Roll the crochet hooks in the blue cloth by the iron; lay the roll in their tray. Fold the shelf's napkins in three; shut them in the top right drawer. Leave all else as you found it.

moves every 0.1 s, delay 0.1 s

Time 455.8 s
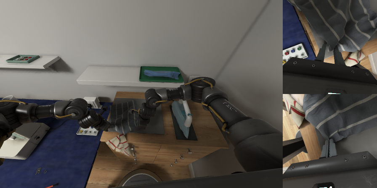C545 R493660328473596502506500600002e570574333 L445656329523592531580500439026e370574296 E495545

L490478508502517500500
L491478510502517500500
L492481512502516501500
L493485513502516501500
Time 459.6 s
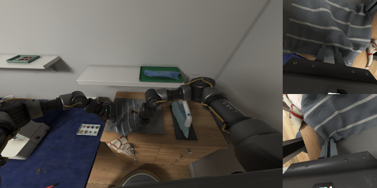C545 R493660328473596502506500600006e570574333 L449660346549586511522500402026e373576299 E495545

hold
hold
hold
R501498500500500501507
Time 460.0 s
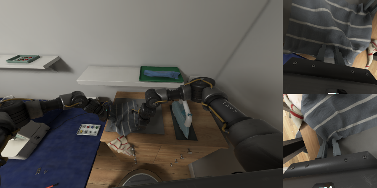C545 R493660328473596502506500600018e570574333 L449660346549586511522500402026e373576299 E495545

R502496501501499501500
R506489504503497501500
R511478507504495502500
R513473511504494503500
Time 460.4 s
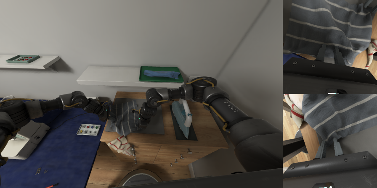C545 R495657329471596504503497600025e574571333 L449660346549586511522500402026e373576299 E495545

R508479515505494503500e515482501
R503488518506494502500
R500492522506494501500
R498493528506494501500
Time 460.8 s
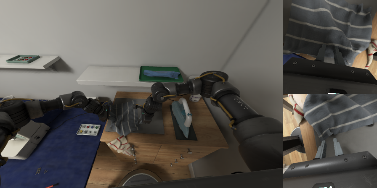C545 R498649336468594508495490599025e579565333 L449660346549586511522500402026e373576299 E495545

R498494531506494502500
R497495534506495502500
R495496537506495502500
R493497536505495502500
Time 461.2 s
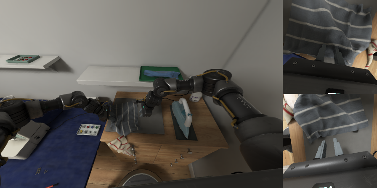C545 R497647347465593513488482598025e580564333 L449660345549586511522500402026e373576299 E495545

R494498530504496501500
R495499521503498501500
R498500510
hold
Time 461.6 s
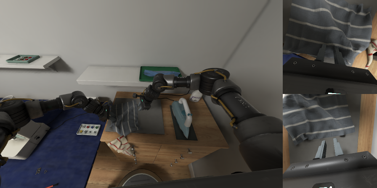C545 R495646360462591516483476596025e578564334 L449660345550586511522500402026e373576299 E495545

hold
hold
R497501501499503501500
R495502502497507502500
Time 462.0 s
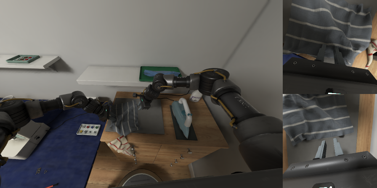C545 R495646360462591516483476596025e578564334 L449660345549586511522500402026e373576299 E495545

R493504503495511504500
R492506504494513505500
R492508505493514505500
R491509506493515505500
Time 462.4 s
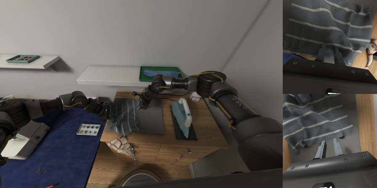C545 R491648362459590516503484599025e576568333 L449660345549586511522500402026e373576299 E495545

R492512505493515505500
R492512505493515506500
R492513505493516506500
R492513505494515505500
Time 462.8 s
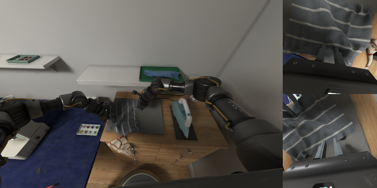C545 R488652364456588516523494597025e575573333 L449660345549586511522500402026e373576299 E495545

R493515504496512504500
R494516504499508502500
R496514504500505501500
R497511503501504501500
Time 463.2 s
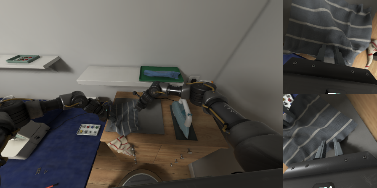C545 R485659366455587519538500592025e572580331 L449660345549586511522500402026e373576299 E495545

R498506502
R499503500
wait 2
R500503500500500500497
hold
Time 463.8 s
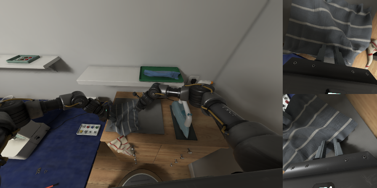C545 R485660367454586521540500592025e572582331 L449660346549586511522500402026e373576299 E495545

hold
hold
R500503500499499499497
R500503500499499499497
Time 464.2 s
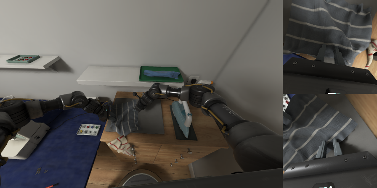C545 R485660367454586521540500591019e572582331 L449660346549586511522500402026e373576299 E495545

hold
R500503500500500500500
R500503500500500500495
hold
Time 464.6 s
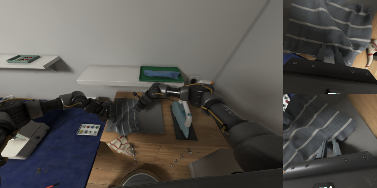C545 R485660367454586520540500592014e572582331 L449660346549586511522500402026e373576299 E495545

hold
hold
R500503499500500500497
hold
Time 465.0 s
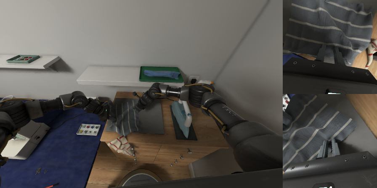C545 R485660367454586521540500592011e572582331 L449660346549586511522500402026e373576299 E495545

hold
hold
R500503500499500499497
hold
hold
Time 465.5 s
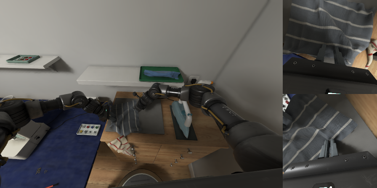C545 R485660367454587520541500591007e571582331 L449660346549586511522500402026e373576299 E495545

R500503500500499500500
R500503499500499500497
hold
R500503499500500499505
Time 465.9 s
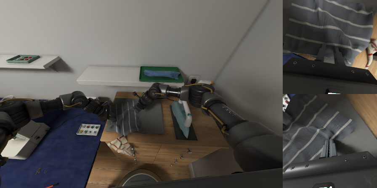C545 R485660367454586520540500592002e572582331 L449660346549586511522500402026e373576299 E495545

hold
R500503499499500500497
hold
hold
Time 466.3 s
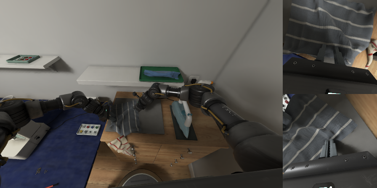C545 R485660367454586520541500591002e572582331 L449660346549586511522500402026e373576299 E495545

hold
hold
hold
R500503499500499499504
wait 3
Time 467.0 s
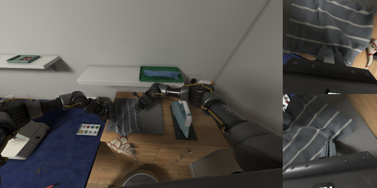C545 R485660367454587520540500592002e571582331 L449660346549586511522500402026e373576299 E495545

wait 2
R500501499500500500500 L499497500
R501500499501500499500 L499492501
R501498500 L498485502
R502497500502500499500 L496482502
R505496500503501498500 L495482502500502499500
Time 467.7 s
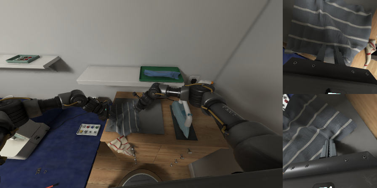C545 R485660366455587521540498592002e572581330 L449657346549586511522500402026e373574298 E495545

R509497501504501497500 L495483505500504498500
R516498503505502496500 L493485507500506497500
R522499503506502495500 L493487509500507497500
R524499503505503495500 L494490509500507497500
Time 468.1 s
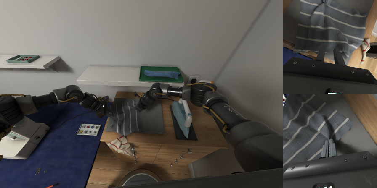C545 R489659367459587527541492591002e574580331 L446650348552585509517500401026e371570299 E495545

R523499503504504495500 L496493508500507497500
R521500502504504495500 L497496508501506498500
R519501501503503496500 L498497508501505498500
R516501501502503497500 L499499506500504498500
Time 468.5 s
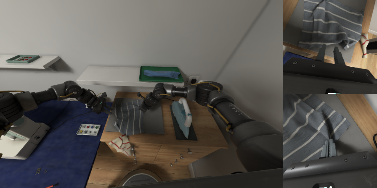C545 R499659368467588535545482587002e580578330 L444647352556583504506500400026e373567301 E495545

R512501501502502497500 L499499504500503499500
R507500501 L500500502
hold
hold
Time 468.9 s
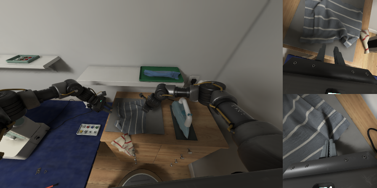C545 R503659368471588537547479586002e582578330 L444647353557582502503500400026e374567301 E495545

hold
hold
hold
hold
